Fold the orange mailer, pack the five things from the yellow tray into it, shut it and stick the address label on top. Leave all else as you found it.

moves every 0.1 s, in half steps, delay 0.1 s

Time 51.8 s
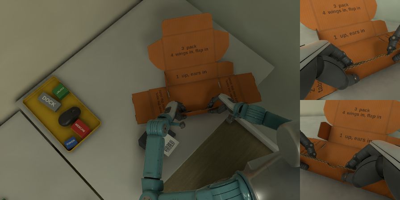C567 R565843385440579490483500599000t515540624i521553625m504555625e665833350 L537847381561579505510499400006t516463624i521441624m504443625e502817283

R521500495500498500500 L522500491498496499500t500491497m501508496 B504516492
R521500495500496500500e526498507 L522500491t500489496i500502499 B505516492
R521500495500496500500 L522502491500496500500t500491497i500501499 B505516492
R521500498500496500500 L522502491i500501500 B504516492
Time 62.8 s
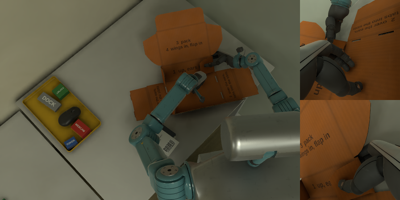C567 R565848447406521474488552584027t515526624i521569625m504567625e636813370 L555853417500600500442500418038t515480624i521427625m504427625e495815343

R498502499i500497499
R500500496i500498500m500499500 Li500499500
R502498496m500499500 Lt500499500
R502498496t500503500i500497500m500498500
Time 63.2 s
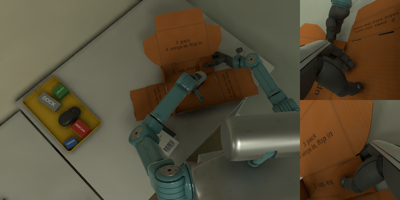C567 R565848446406521474488552584020t516531623i521565624m504565624e637814370 L555853417500600501442501418038t515480624i521428625m504426625e494815343

Rt500504499i500496499m500498500
R501500498t500505499i500495499m500497500 Lt500498500
Rt500505499 Lt500497500i500501500
Rm500498500 Lt500496500m500501500
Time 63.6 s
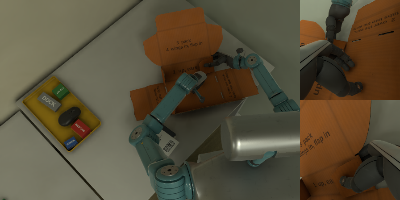C567 R566847445406521474488552584014t516533623i521563624m504562624e638815369 L555853417500600501442501418038t515480623i521427625m504426625e494815343

Rt500504499i500496500m500498500
Rt500504499i500496499
Rt500504499i500495499m500498499 Lt500497500
R499502502t500504499 Lt500498500m500499500
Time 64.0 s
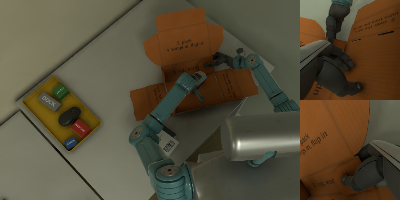C567 R566847445406521474488552584009t516536622i521560624m504560624e638815369 L555853417500600501442500418037t515480624i521427625m504427625e494815343

Lt500499500i500499500
R501502503t500501500i500499500m500500501
R504502505503500499500t500499500i500501500m500501501
R518500505507504495500t500499500i500502500m500502501 Lt500498500i500500501
R533498506509512487500t500498500i500503500m500503500 Lt500496500i500502500m500501500
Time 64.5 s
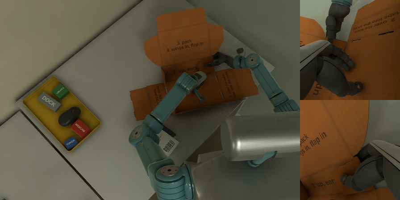C567 R567847446406524475490550586010t516535623i521561624m504560625e639816368 L555853417500600501442500418038t515480623i521427625m504426625e494815343

R544494502511518483500t500498500i500503500m500504500
R551490502511520483500t500495500i500505500m500506500 Lt500496500i500501500
R553488502515510483500t499486501i500512501m500512501 Lt500498500
R551488506523496482500t499482501i500516501m500513501 Li500500501m500499500
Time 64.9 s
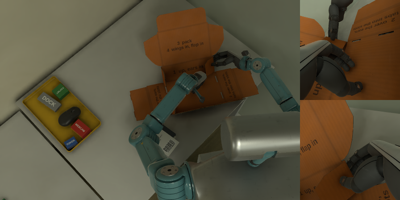C567 R578846446408537489506542590024t516529623i521568625m504567625e651819363 L555853417500600501442501418037t515480624i521427625m504427625e494815343

R548484507538482475500t499487501i500511500 Lt500499500
R548480502551470466500t500495501i500504500m500505500e549480501 Li500499500
R547474466545462483500t500499500i500499500
R547470423526458511500 Lt500499501
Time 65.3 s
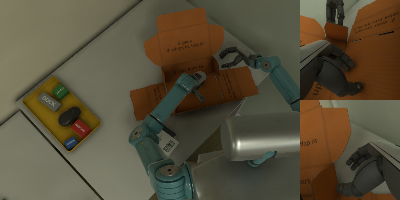C567 R588842444418556487493512599046t515516624i521578625m504577625e662816361 L555853417500600501442501418038t515480623i521427625m504426625e494815343

R545468395510460525500
R542466389504468527500 Lt500498500i499500500
R539464385500480527500 Lt500499500
R540464383493490526500
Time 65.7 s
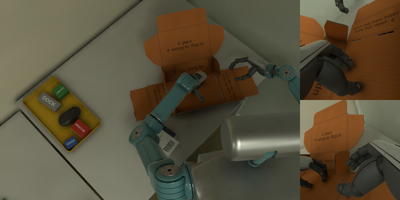C567 R597834420414543472470503595046t515516624i521577625m504577625e676819345 L555853417500600500442500418038t515480624i521427625m504426625e495815343

R542468384490494524500 Li500499500
R540474383490494524500 Lt501500500
R536498390489500517500
R532526402490506506500 Lt501499500
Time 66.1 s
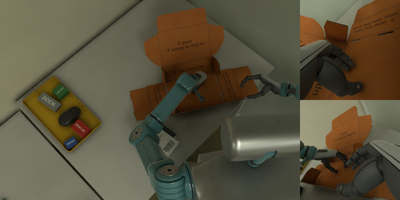C567 R605829395410529468467503594046t515516624i521577625m504577625e688817323 L555853417500600500442500418038t515480624i521427625m504426625e494815343

R520554422493514501500 Lt501497500i500501500
R502574447498522499500 Lt501495500i500502500m500501500
R479580480506528496500
R459572510512530495500
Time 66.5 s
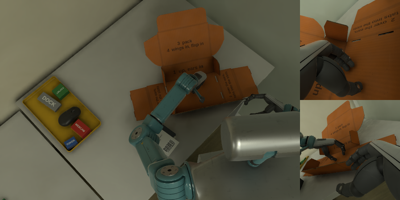C567 R606843384406529482482504598046t515516624i521577625m504577625e685820304 L555853417500600501442500418037t515480624i521427625m504427625e494815343

R464544544509520491500 Lt501497500
R479510572505508487500 Lt500498500i500501500
R482496579502500488500 Lm500499500
R472496567501494494500 Lt500499500i500499500
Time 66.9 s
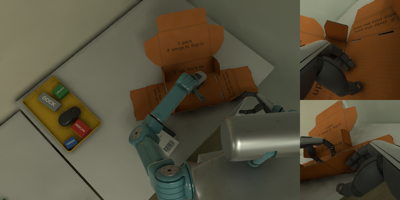C567 R600848397407537492491500600045t515516624i521576625m504577625e681824314 L555853417500600501442500418037t515480624i521428625m504427625e494815343

R461500541499484497500
R456502516498474499500i500503500 Lt500500501
R458502494500474500500
R460500482500480500500 Lt500499501
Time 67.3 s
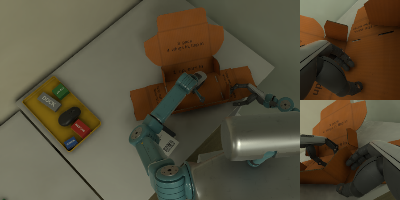C567 R592848401410538478476500597046t515516624i521578625m504577625e676827325 L555853417500600500442500418038t515480624i521427625m504426625e495815343

R464500477
R470502480500496500500
R481502488
Ri499499501 Lt500501500
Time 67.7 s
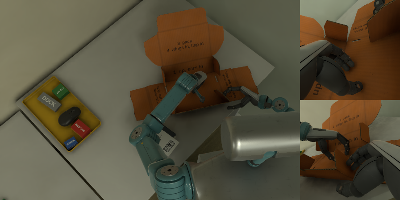C567 R586847396411538473471500596047t515516624i521579625m504577625e674828325 L555853417499600500442500418038t515479624i521427625m504426625e495815343

Ri500499500
hold
R498502499t500501500i500498500
R488502496t500507500i500492500 Lt500498500
R477502493t500512500i500488500 Lt500497500i500501500
